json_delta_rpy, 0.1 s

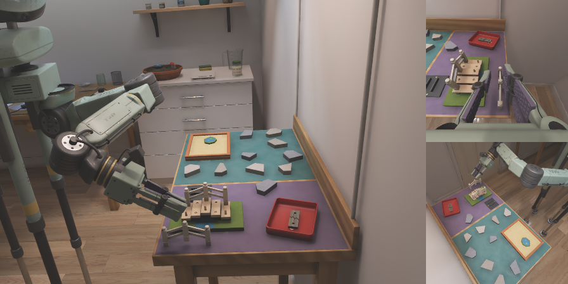R 582 -537 103, 82 -15 -55, -18 -98 0, 24. Base. Camera 594 -1176 517, 11 91 -40, 99 -15 -7

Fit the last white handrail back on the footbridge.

{}
